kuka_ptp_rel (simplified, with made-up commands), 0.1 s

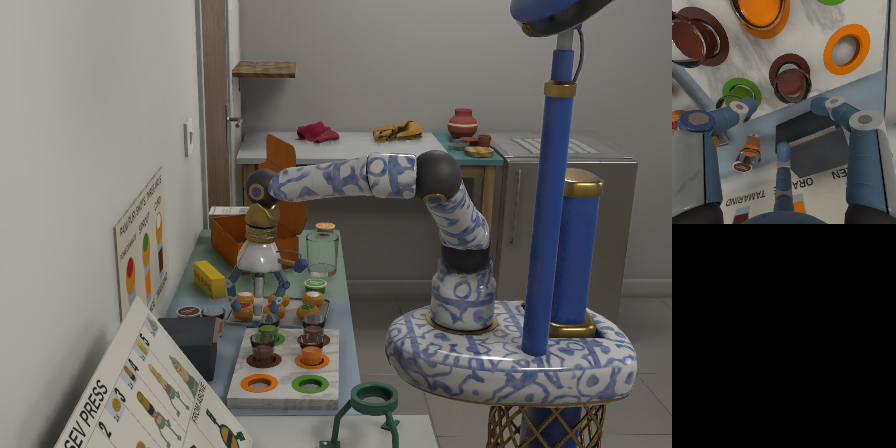R joints -71 49 -82 99 52 74 -56, 507 147 120, 8 1 -100, 82 56 7, 67, tips 0 -42 146, 36 21 146, -36 21 147. Torso joints 573. Base. Camera 418 1578 747, -5 -95 -30, -100 4 1

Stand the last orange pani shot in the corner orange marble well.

PTP_REL {A1 3.56, A2 -0.49, A3 1.75, A4 -2.06, A5 -0.88, A6 0.59, A7 -4.46}
GRIP(67.3)
